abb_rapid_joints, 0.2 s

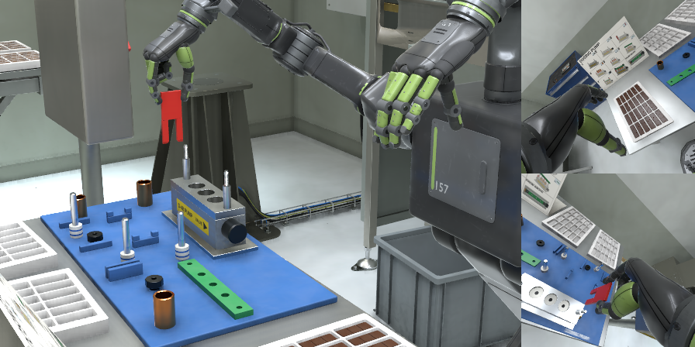R joints 149 73 -114 95 95 -87 21, 443 -428 266, 0 0 -100, 100 -3 0, 23, tips 16 19 124, 15 68 125, 6 45 63, -10 43 56, -22 42 51. L joints -3 137 47 107 122 -77 47, 371 208 343, 0 0 -100, -100 0 0, 96, tips 15 12 123, 21 -106 124, 4 -106 125, -13 -107 122, -28 -104 102. Torso joints 358. Base. Camera 1031 991 625, -46 -83 -32, -87 49 -1
T_ROB_R: MoveAbsJ [149.0,73.5,-114.2,94.6,94.8,-86.7,20.9], vmax, fine, tool0;
T_ROB_R: g_MoveTo 22.9;
T_ROB_R: Set_thumb [15.8,18.8,124.1];
T_ROB_R: Set_index [15.4,68.4,125.3];
T_ROB_R: Set_middle [6.2,45.0,62.9];
T_ROB_R: Set_ring [-10.1,43.2,55.7];
T_ROB_R: Set_little [-21.9,41.9,51.0];
T_ROB_L: MoveAbsJ [-3.0,137.3,46.8,107.3,122.3,-76.9,47.2], vmax, fine, tool0;
T_ROB_L: g_MoveTo 96.0;
T_ROB_L: Set_thumb [15.0,12.0,123.1];
T_ROB_L: Set_index [21.1,-105.6,124.2];
T_ROB_L: Set_middle [4.0,-106.2,125.3];
T_ROB_L: Set_ring [-12.6,-106.9,121.5];
T_ROB_L: Set_little [-28.2,-104.4,102.2];
Set_torso [357.9];
Set_base [0.0,0.0,0.0];

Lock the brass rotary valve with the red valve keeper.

T_ROB_R: MoveAbsJ [148.5,81.2,-111.4,98.0,91.8,-90.2,17.4], vmax, fine, tool0;
T_ROB_R: g_MoveTo 7.5;
T_ROB_R: Set_thumb [16.9,33.7,121.2];
T_ROB_R: Set_index [17.2,54.2,121.3];
T_ROB_R: Set_middle [6.2,44.5,63.2];
T_ROB_R: Set_ring [-10.4,42.6,55.9];
T_ROB_R: Set_little [-21.4,41.3,51.2];
T_ROB_L: MoveAbsJ [-3.0,137.2,46.7,107.6,122.1,-76.8,47.3], vmax, fine, tool0;
Set_torso [359.1];
Set_base [0.0,-0.1,0.0];
